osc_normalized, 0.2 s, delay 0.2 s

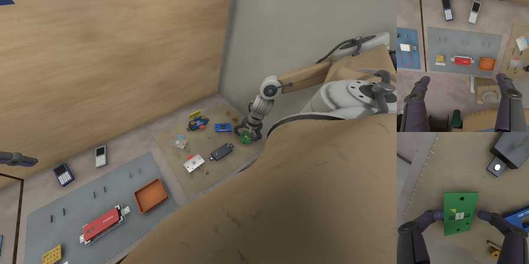R 192 -497 9, 0 0 -100, 92 38 0, 52, tips 0 -34 133, 0 34 134. L 358 198 373, 0 0 -100, 0 -100 0, 126, tips 0 75 146, 0 -74 147. Base. Head -42 54. Camera 70 -51 606, 43 -39 -82, -67 -75 0

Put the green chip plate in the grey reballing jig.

[-0.011, -0.005, 0.006, 0.000, 0.000, 0.000, -0.02, 0.000, -0.020, 0.027, 0.000, 0.016, 0.023, 0.000, 0.000, 0.000, 0.000, 0.000, 0.000, -1.00, 0.000, 0.000, 0.000, 0.000, 0.000, 0.000, 0.000, 0.000, 0.000, 0.000, 0.000]
